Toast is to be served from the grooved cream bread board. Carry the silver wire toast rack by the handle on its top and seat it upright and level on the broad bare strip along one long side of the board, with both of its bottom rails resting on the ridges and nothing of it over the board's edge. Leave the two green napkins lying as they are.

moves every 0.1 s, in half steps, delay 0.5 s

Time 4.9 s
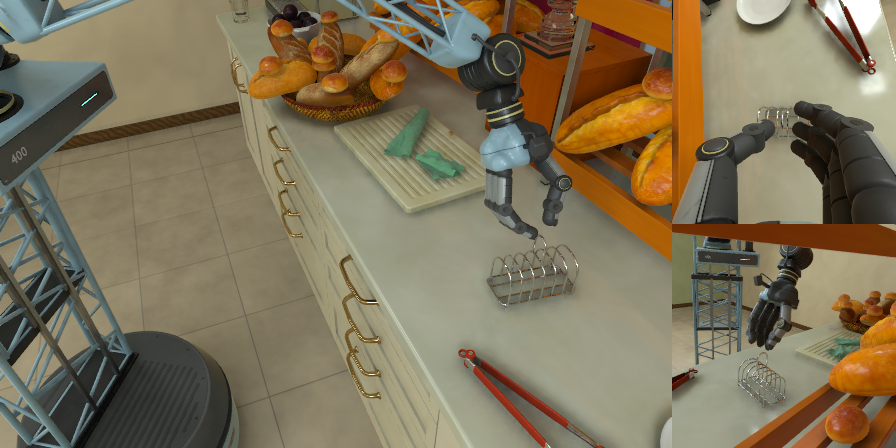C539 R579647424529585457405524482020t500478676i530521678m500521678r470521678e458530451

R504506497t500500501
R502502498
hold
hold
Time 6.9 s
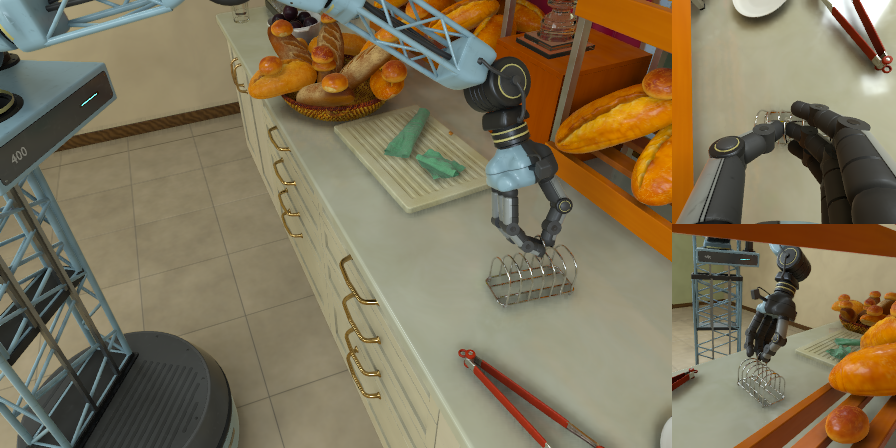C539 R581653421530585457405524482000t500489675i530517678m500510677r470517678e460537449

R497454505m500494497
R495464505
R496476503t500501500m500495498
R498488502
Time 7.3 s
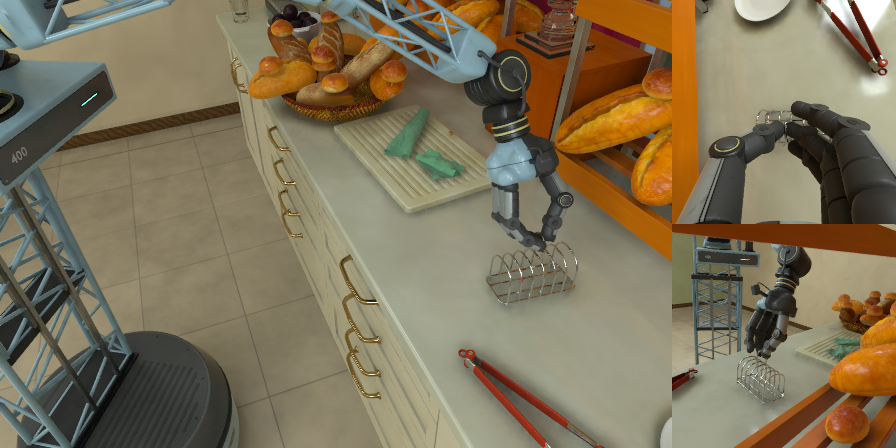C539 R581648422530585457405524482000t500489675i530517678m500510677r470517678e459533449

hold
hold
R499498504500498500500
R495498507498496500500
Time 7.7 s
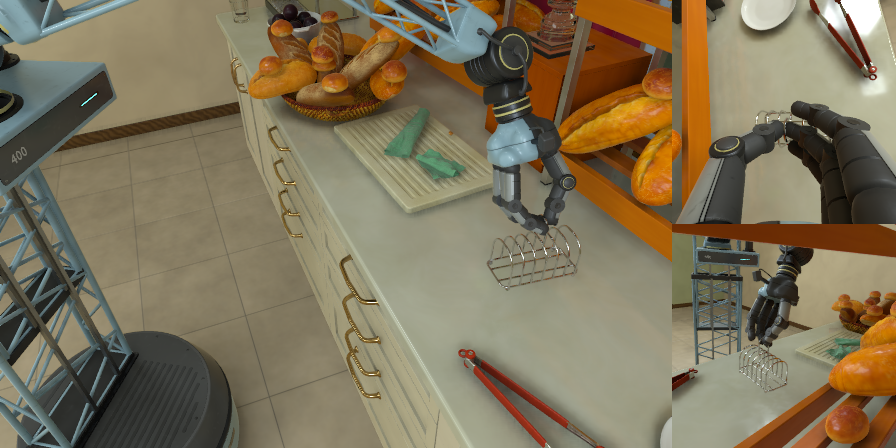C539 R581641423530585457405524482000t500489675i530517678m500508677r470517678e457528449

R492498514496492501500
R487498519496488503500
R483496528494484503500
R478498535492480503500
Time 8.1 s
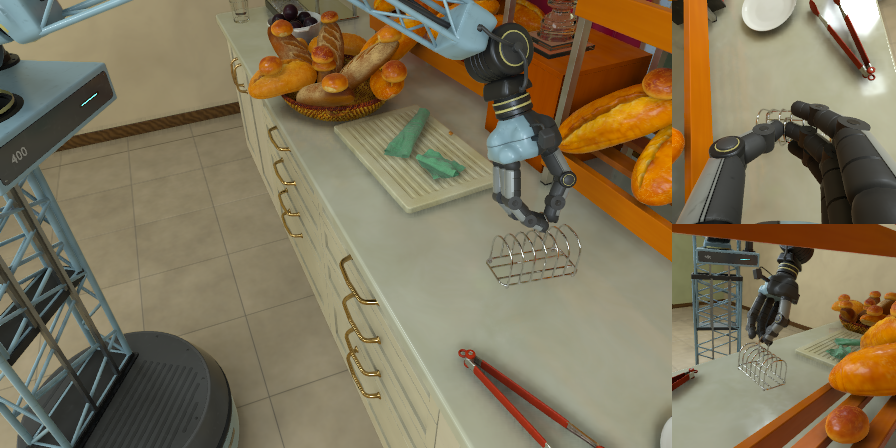C539 R581641423530585457405524482000t500489675i530517678m500508677r470517678e457527449

R474498545491474504500
R470496550489470504500
R467496555487466504500
R466498557487464504500
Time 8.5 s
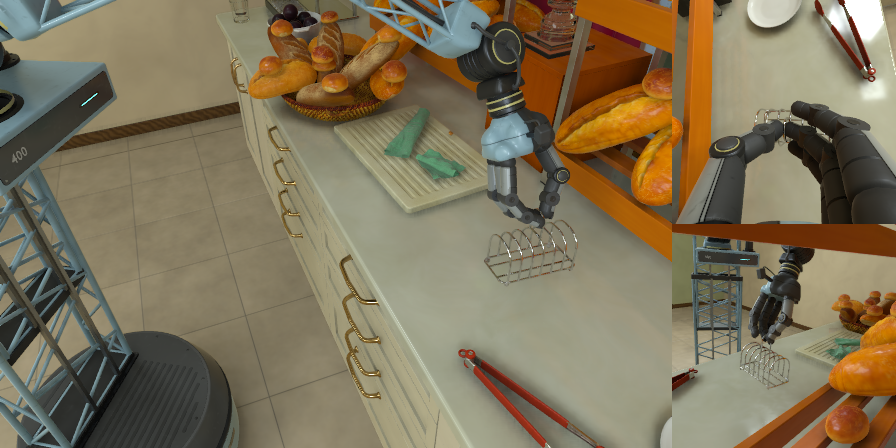C539 R578640427532585457406522474000t500489675i530517678m500508677r470517678e456523452

R464498559487464504500
R462498560487464504500
R464496559487464504500e473464552
R464498559487464506500
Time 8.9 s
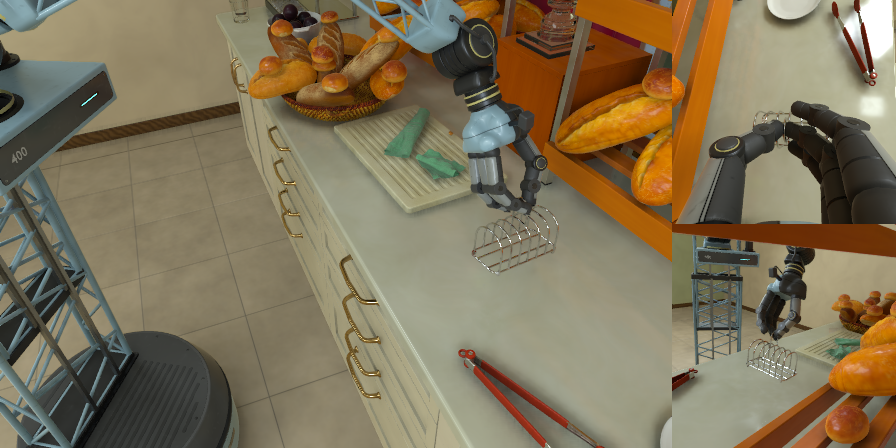C539 R573640436539582458413517453000t500489676i530517678m500508677r470517678e452515459

R466498559487464506500
R464498557487464504500
R464496559487464504500
R464496559487464504500
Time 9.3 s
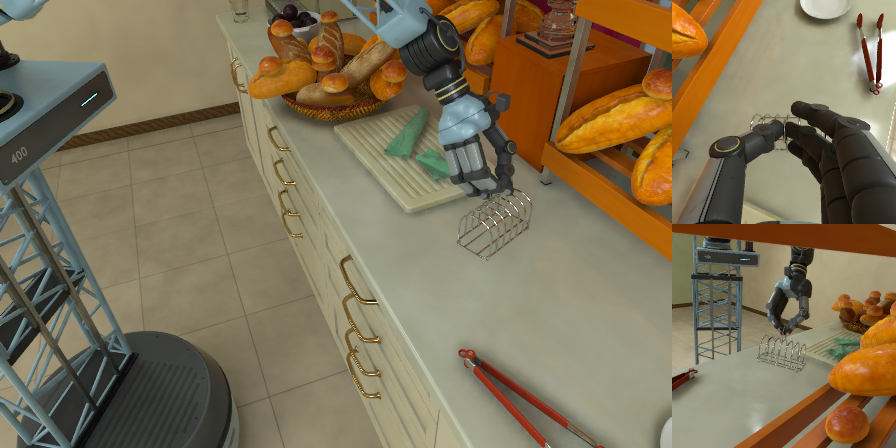C539 R565640449547579462429509431000t500489676i530517678m500508677r470517678e447507469

R466496559487464504500
R466498557487464504500
R464498559487464504500
R466496557487464504500e465490565
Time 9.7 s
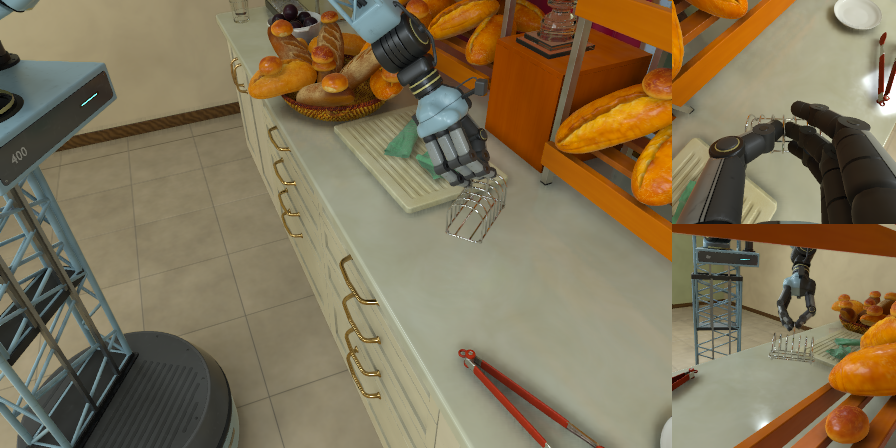C539 R558640461554578468449499414000t500489676i530517678m500508677r470517678e441501479

R467496555487466504500e466492559
R469498552489468504500e474488535
R469498552489468504500e483480505
R467496553487466504500
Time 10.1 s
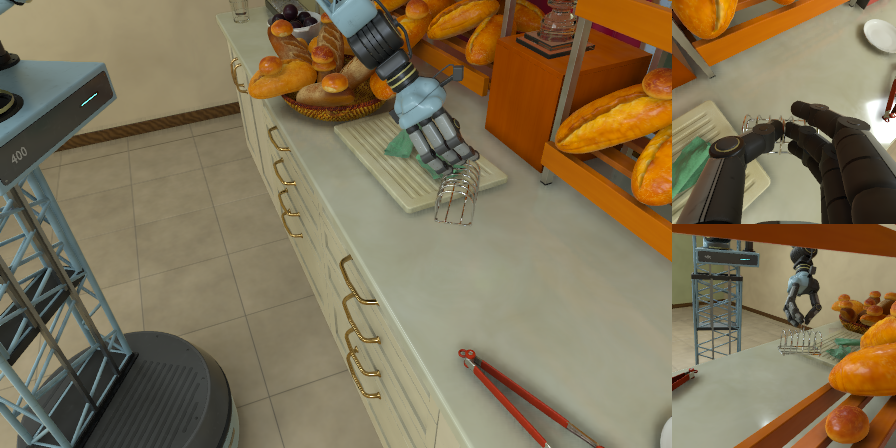C539 R551639474559577475473489404000t500488676i530517678m500507677r470517678e435498490

R464498559487464504500
R462498568487464504500
R462504568489468504500
R464510568492474503500
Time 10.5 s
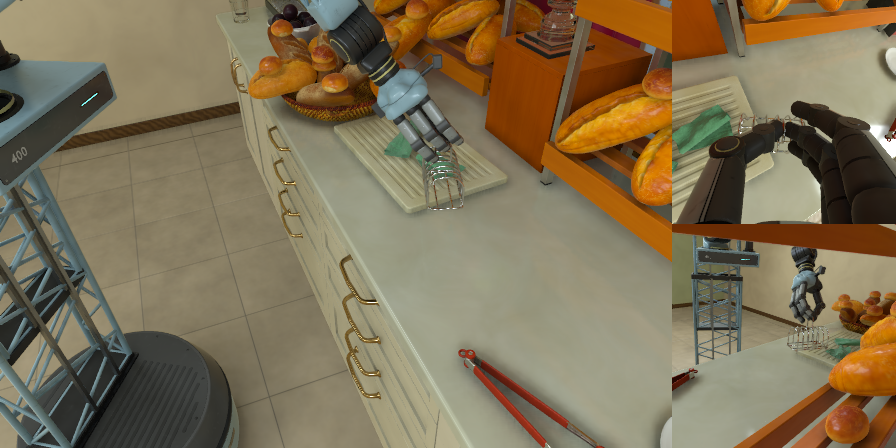C539 R545639485562577483497480402000t500488676i530517678m500507676r470517678e429495498

R466518559494482503500
R469522552496486503500
R473524543496490503500
R481528532
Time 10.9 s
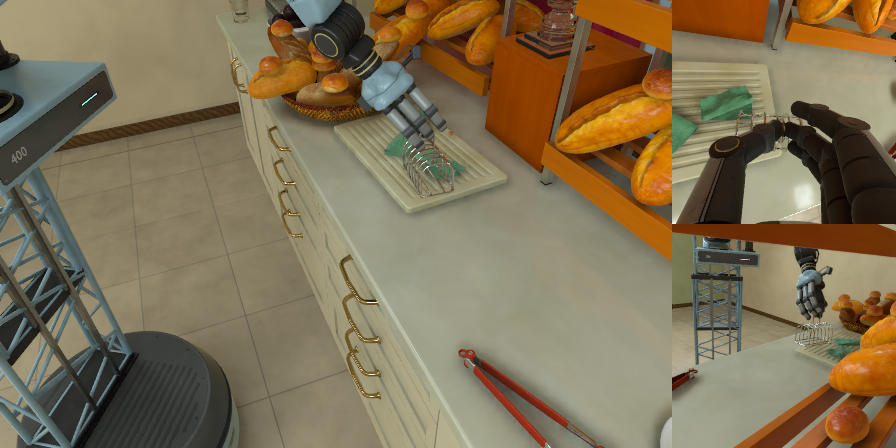C539 R537639498563577491522471407000t500488676i530517678m500507676r470517678e426491496

R489526518500498500500
R494522509
R498514500
R498510500
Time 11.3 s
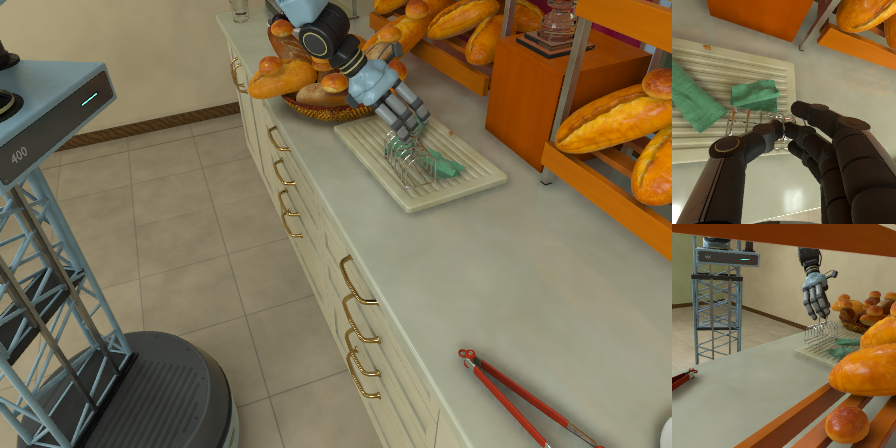C539 R530643510562578495533468411000t500488676i530517678m500507676r470517678e426492499

R500504500
Rt500501499m500502501
Rt500502499m500505502
Rt500502498
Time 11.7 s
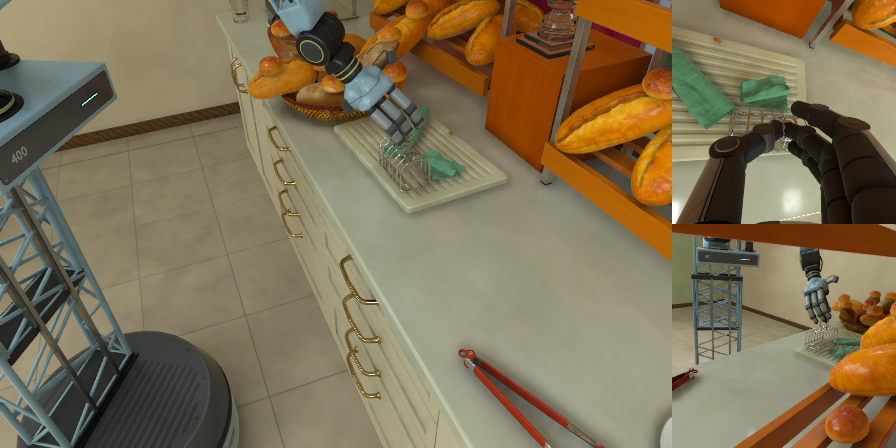C539 R529649512562578495533468411000t500488676i530517678m500507676r470517678e428495500

R500500500t500495500i500496500m500506501r500496500
R500502500t500490501i500500501m500508501r500500501
Rt500484501i500504500m500510500r500504500
Ri500509500m500511500r500509500
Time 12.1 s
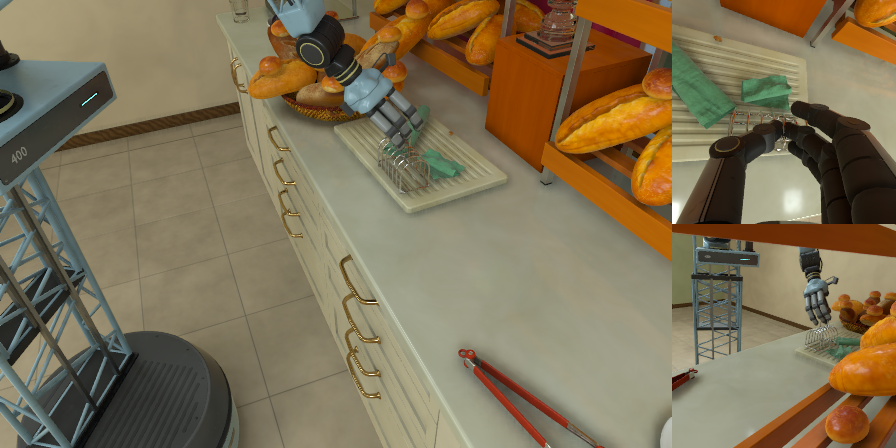C539 R529649512562578495533468411000t500489675i530517678m500508677r470517678e428495500

R500500498t500488500i500511500m500512500r500511500
Rt500489500i500512500m500512500r500512500
Rt500490500i500510500m500510500r500510500
Rm500507500
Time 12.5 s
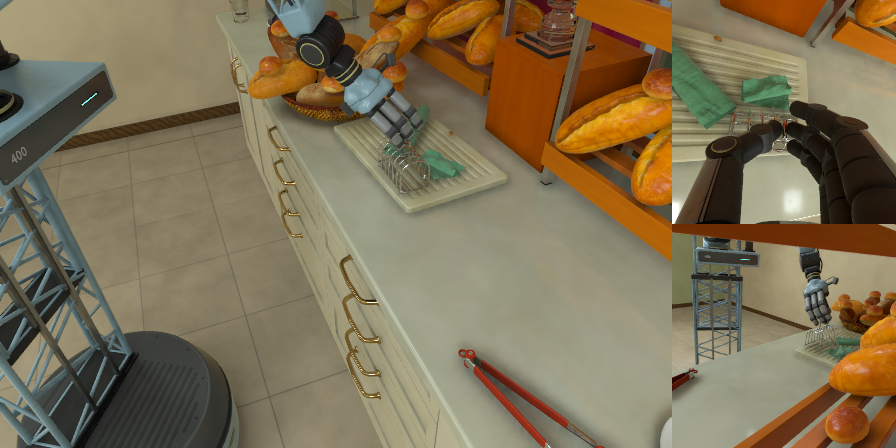C539 R529649512562578495533468411011t500482676i530517678m500516678r470517678e428495500

hold
hold
hold
R496494501
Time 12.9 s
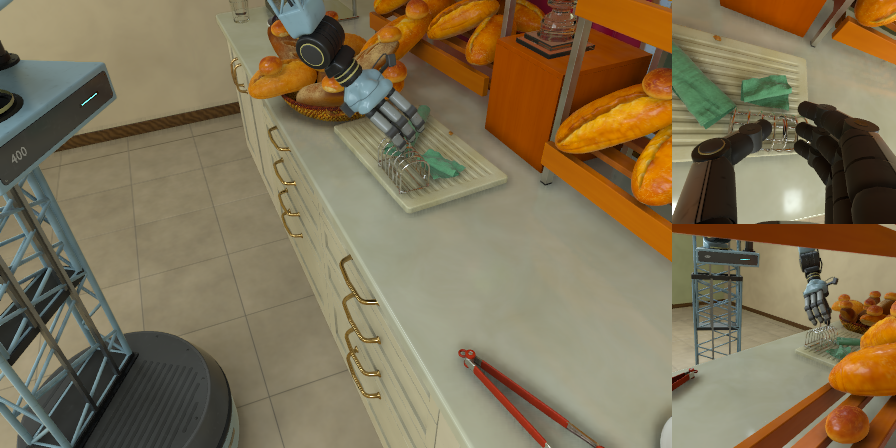C539 R529649512562578495533468411038t500468676i530530678m500529678r470530678e428495500

R490486500
R484474501
R482462499
R478450502
R476440502
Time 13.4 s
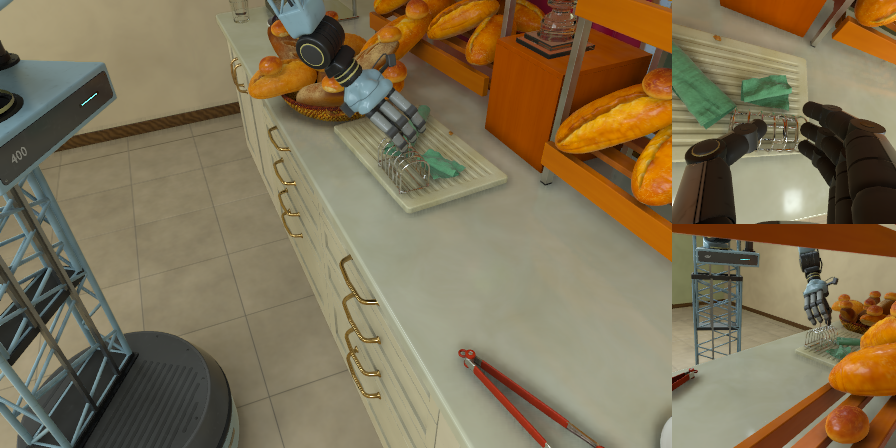C539 R529649512562578495533468411045t500465676i530533678m500533678r470533678e428495500

R476434502e440456527
R480434502e434462538
R484442503e435472544
R488454500e443482545
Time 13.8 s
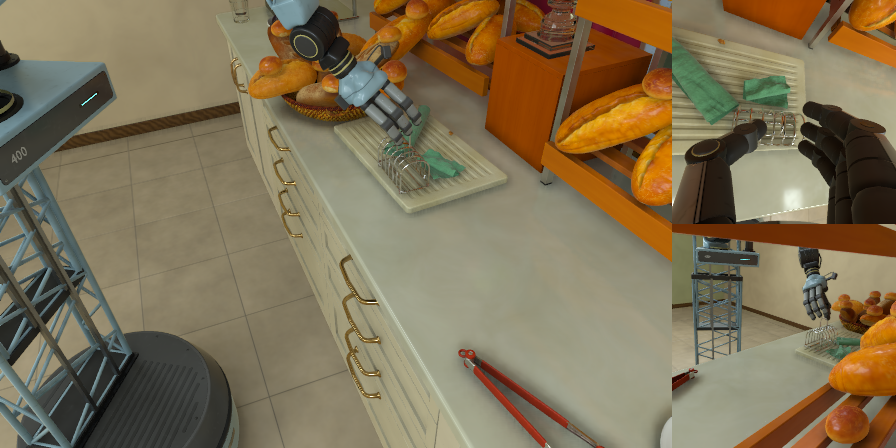C539 R525642512562578495533468411045t500464676i530533678m500533678r470533678e423489500

R492466499e456490538
R496476499e470496528
Re483500517
hold
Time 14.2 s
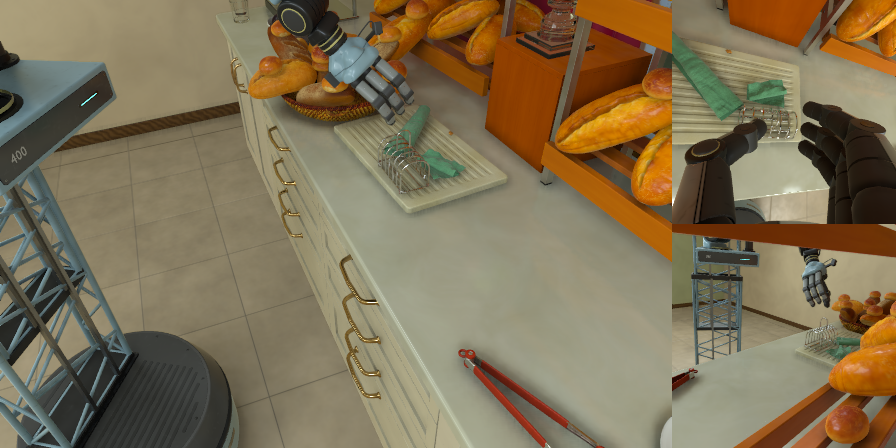C539 R521629513562578496534468411045t500464676i530533678m500533678r470533678e410481505

R500500500
hold
hold
hold
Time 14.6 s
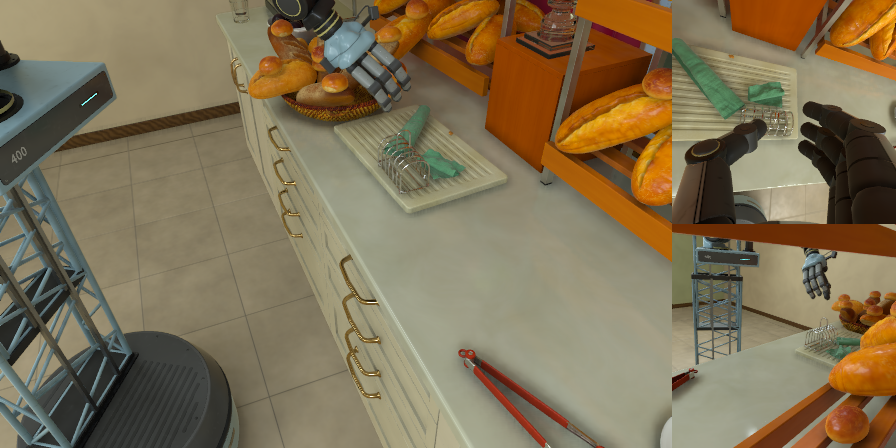C539 R520623513562578496533468411045t500464676i530533678m500533678r470533678e404479510

hold
hold
hold
hold
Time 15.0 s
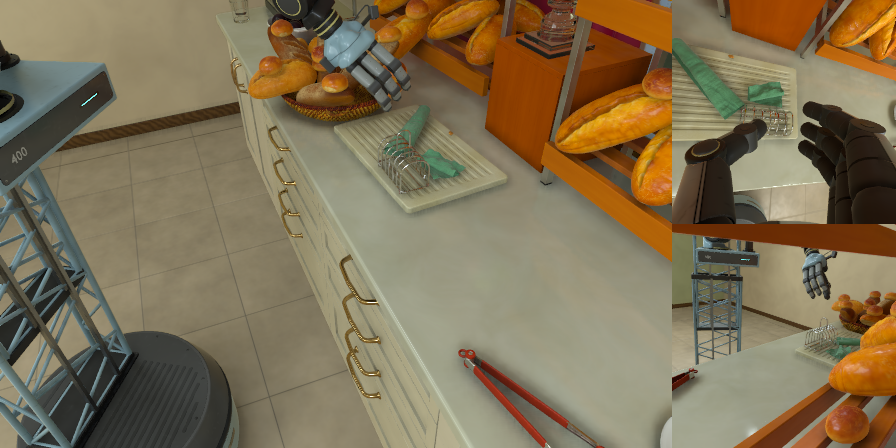C539 R520623513562578495533468411045t500464676i530533678m500533678r470533678e404479511

hold
hold
hold
hold
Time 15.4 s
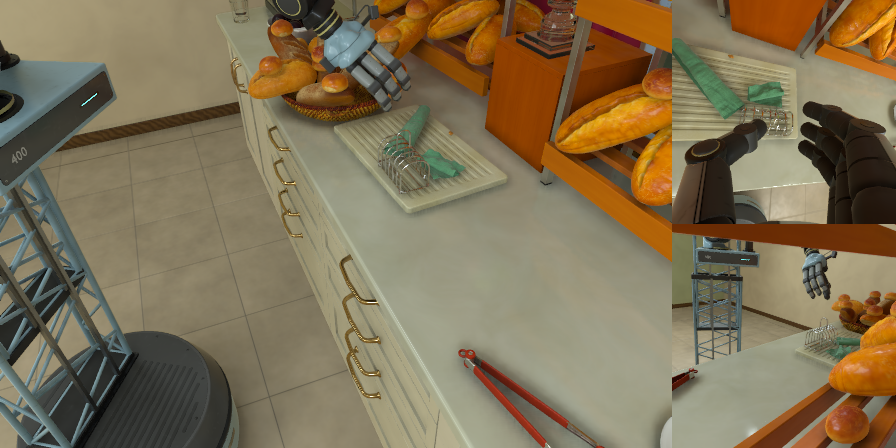C539 R520623513562578495533468411045t500464676i530533678m500533678r470533678e404479511

hold
hold
hold
hold
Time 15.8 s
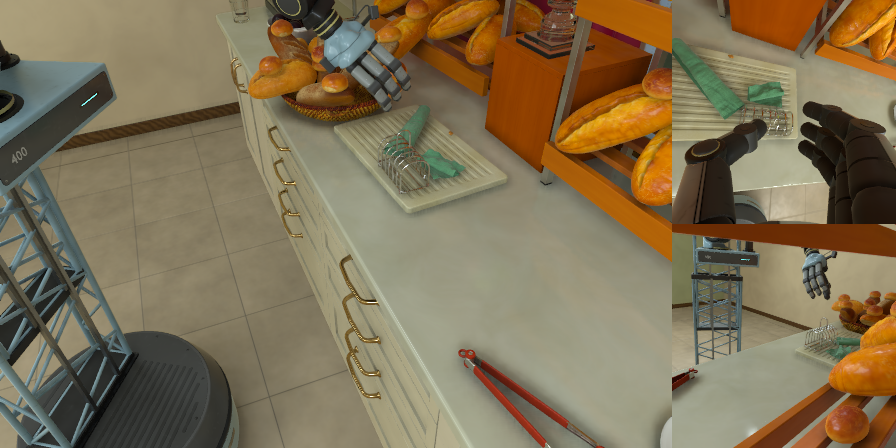C539 R520623513562578495533468411045t500464676i530533678m500533678r470533678e404479511

done
